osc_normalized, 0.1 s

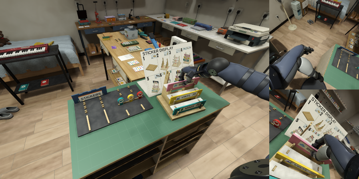R 536 -468 156, 16 -5 -99, 99 -1 16, 1, tips 14 38 124, 24 55 125, 6 55 126, -10 43 56, -22 42 51. L 375 333 361, 24 -58 -77, -59 -72 36, 96, tips 15 12 123, 21 -106 124, 4 -106 125, -13 -107 122, -28 -104 102. Base. Head -20 41. Camera 129 -29 573, 71 -25 -66, -34 -94 0

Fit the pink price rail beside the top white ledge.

[0.002, -0.001, -0.004, 0.000, 0.000, 0.000, 1.00, 0.000, 0.000, 0.000, 0.000, 0.000, 0.000, 0.000, 0.000, 0.000, 0.000, 0.000, 0.000, 0.000, 0.000, 0.000, 0.000, 0.000, 0.000, 0.000, 0.000, 0.000, -1.00, 0.000, 0.000, 0.000, 0.000, 0.000, 0.000, 0.000, 0.000, 0.000, 0.000, 0.000, 0.000, 0.000, 0.000, 0.000, 0.000, 0.000, 0.000, 0.000, 0.000]
